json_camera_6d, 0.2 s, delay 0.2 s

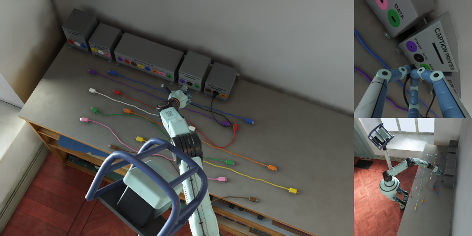R 40 -130 1873, 36 -41 84, 91 -7 -42, 5, tips 0 -14 146, 1 1 140, -12 11 147. Base. Camera 2512, 0 -43 -90
{"arm": {"position": [0.040, -0.130, 1.873], "rotation": [-0.233, -0.907, -0.350, 0.905, -0.071, -0.419], "gripper": 0.005, "thumb": [0.000, -0.014, 0.146], "index": [0.001, 0.001, 0.140], "middle": [-0.012, 0.011, 0.147]}, "base": [0.000, 0.000, 0.000]}

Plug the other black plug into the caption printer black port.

{"arm": {"position": [0.044, -0.143, 1.881], "rotation": [-0.193, -0.900, -0.391, 0.891, 0.006, -0.453], "gripper": 0.007, "thumb": [0.000, 0.006, 0.134], "index": [-0.011, -0.006, 0.131], "middle": [0.014, -0.008, 0.127]}, "base": [0.000, 0.000, 0.000]}
